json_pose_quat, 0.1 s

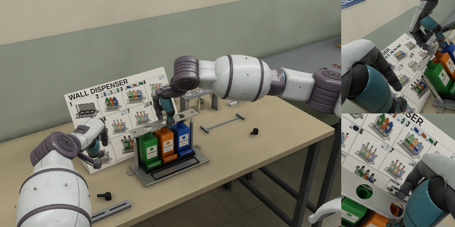R 877 232 979, -1 0 -100, 100 8 -1, 24, tips 21 25 153, 23 84 154, 9 56 79. L 773 489 1016, 40 -30 -86, -68 53 -50, 4, tips 21 -41 153, 24 -76 155, 8 -54 93. Base. Camera -122 672 1671, 77 -36 -52, -43 -90 -2
{"right": {"position": [0.877, 0.232, 0.979], "rotation": [0.003, -0.677, -0.736, 0.005], "gripper": 0.024, "thumb": [0.021, 0.025, 0.153], "index": [0.023, 0.084, 0.154], "middle": [0.009, 0.056, 0.079]}, "left": {"position": [0.773, 0.489, 1.016], "rotation": [0.117, -0.423, 0.868, -0.233], "gripper": 0.004, "thumb": [0.021, -0.041, 0.153], "index": [0.024, -0.076, 0.155], "middle": [0.008, -0.054, 0.093]}, "base": [0.000, 0.000, 0.000]}

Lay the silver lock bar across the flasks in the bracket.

{"right": {"position": [0.876, 0.233, 0.977], "rotation": [0.004, -0.677, -0.736, 0.003], "gripper": 0.009, "thumb": [0.023, 0.041, 0.150], "index": [0.025, 0.068, 0.150]}, "left": {"position": [0.773, 0.488, 1.017], "index": [0.023, -0.076, 0.155]}}
